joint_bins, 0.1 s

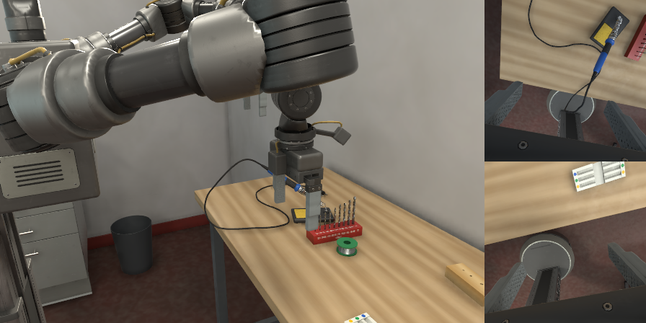R joints 108 45 -103 120 -84 11 164, 459 -296 1105, 0 0 -100, 0 -100 0, 110. L joints 116 19 -111 77 -84 27 145, 597 210 1191, 0 0 -100, 0 -100 0, 110. Torso joints 842. Camera 153 -851 1416, 33 89 -32, 93 -36 -4

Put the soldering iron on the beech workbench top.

128 128 128 128 128 128 128 255 128 128 128 128 128 128 128 162 128
